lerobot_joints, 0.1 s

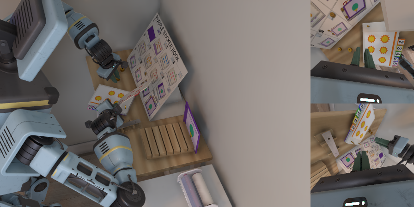R joints 73 51 -73 136 22 -47 95, 442 -61 942, 59 65 -48, -25 71 66, 2. L joints 125 24 -110 104 -105 73 16, 532 96 929, 33 6 -94, -86 -38 -33, 13. Torso joints 431. Base. Camera -68 -1040 2154, 40 55 -73, 83 -55 4
{"right_j1.pos": 73.3, "right_j2.pos": 51.1, "right_j3.pos": -73.0, "right_j4.pos": 136.2, "right_j5.pos": 21.9, "right_j6.pos": -46.7, "right_j7.pos": 94.6, "right_grip.pos": 2, "left_j1.pos": 124.6, "left_j2.pos": 24.4, "left_j3.pos": -109.8, "left_j4.pos": 104.1, "left_j5.pos": -104.7, "left_j6.pos": 72.9, "left_j7.pos": 16.2, "left_grip.pos": 12, "t1.pos": 430.7, "forward.pos": 0.0, "left.pos": 0.0, "turn_left.pos": 0.0}

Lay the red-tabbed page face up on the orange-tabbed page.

{"right_j1.pos": 56.5, "right_j2.pos": 42.9, "right_j3.pos": -67.8, "right_j4.pos": 133.2, "right_j5.pos": 2.1, "right_j6.pos": -43.5, "right_j7.pos": 108.5, "right_grip.pos": 0, "left_j1.pos": 124.5, "left_j2.pos": 24.4, "left_j3.pos": -109.9, "left_j4.pos": 104.1, "left_j5.pos": -104.7, "left_j6.pos": 72.9, "left_j7.pos": 16.2, "left_grip.pos": 12, "t1.pos": 431.0, "forward.pos": 0.0, "left.pos": 0.0, "turn_left.pos": 0.0}
